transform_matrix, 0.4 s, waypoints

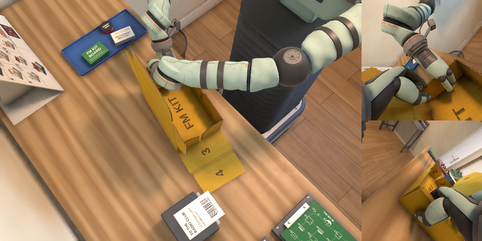R 480 -111 30, 12 -2 -99, 22 98 0, 3, tips 12 32 102, 16 47 104, 3 48 103. L 533 -103 89, 0 0 -100, 10 100 0, 12, tips 13 -26 105, 18 -51 105, 3 -51 105. Base. Camera 816 345 979, -25 -31 -92, -76 65 -1
right matrix: -0.969 0.220 0.117 0.480 0.218 0.976 -0.024 -0.111 -0.119 0.003 -0.993 0.030; gripper: 0.003; thumb: 0.012 0.032 0.102; index: 0.016 0.047 0.104; middle: 0.003 0.048 0.103
left matrix: -0.995 0.099 -0.001 0.533 0.099 0.995 -0.003 -0.103 0.001 -0.003 -1.000 0.089; gripper: 0.012; thumb: 0.013 -0.026 0.105; index: 0.018 -0.051 0.105; middle: 0.003 -0.051 0.105
base: 0.000 0.000 0.000

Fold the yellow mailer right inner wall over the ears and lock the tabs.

right matrix: -0.968 0.220 0.117 0.481 0.219 0.975 -0.021 -0.110 -0.119 0.005 -0.993 0.027; gripper: 0.000; thumb: 0.017 0.054 0.091; index: 0.017 0.027 0.094; middle: 0.004 0.041 0.100
left matrix: -0.995 0.099 -0.001 0.533 0.099 0.995 -0.002 -0.100 0.001 -0.002 -1.000 0.076; thumb: 0.012 -0.026 0.105; index: 0.018 -0.052 0.105; middle: 0.003 -0.053 0.106
